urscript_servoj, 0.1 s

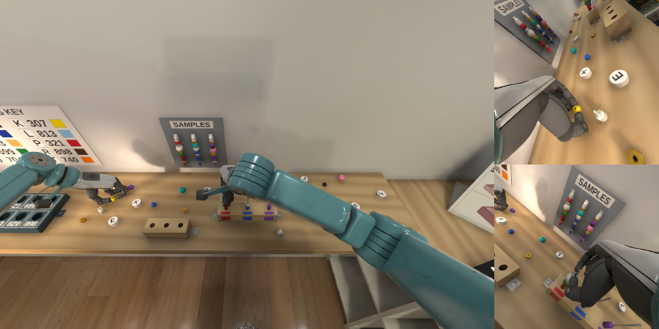R joints 53 8 -63 105 21 -89 66, 455 64 103, -4 21 -98, 99 17 -1, 6, tips 18 31 107, 19 60 108, 6 44 66. L joints 54 51 -50 44 107 -69 -85, 516 451 -4, 0 0 -100, -50 87 0, 5, tips 17 -32 106, 18 -61 108, 6 -43 74. Torso joints 350. Base. Head 0 45. Camera 135 0 548, 71 0 -71, 0 -100 0
servoj([0.9180, 0.1451, -1.1016, 1.8374, 0.3613, -1.5482, 1.1494]) # right
rq_move(239) # right
set_thumb([0.018, 0.031, 0.107]) # right
set_index([0.019, 0.060, 0.108]) # right
set_middle([0.006, 0.044, 0.066]) # right
servoj([0.9472, 0.8868, -0.8694, 0.7619, 1.8625, -1.2124, -1.4892]) # left
rq_move(241) # left
set_thumb([0.017, -0.032, 0.106]) # left
set_index([0.018, -0.061, 0.108]) # left
set_middle([0.006, -0.043, 0.074]) # left
set_torso([0.350])
set_base([0.000, 0.000, 0.0000])
set_head([-0.0001, 0.7853])

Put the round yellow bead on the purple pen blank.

servoj([0.9580, 0.1474, -1.0750, 1.8694, 0.4021, -1.5935, 1.1167]) # right
rq_move(215) # right
set_thumb([0.017, 0.024, 0.107]) # right
set_index([0.018, 0.069, 0.108]) # right
set_middle([0.006, 0.044, 0.069]) # right
servoj([0.9533, 0.8941, -0.8697, 0.7786, 1.8593, -1.2247, -1.4834]) # left
rq_move(247) # left
set_thumb([0.018, -0.033, 0.106]) # left
set_index([0.018, -0.057, 0.108]) # left
set_base([0.000, 0.000, -0.0001])
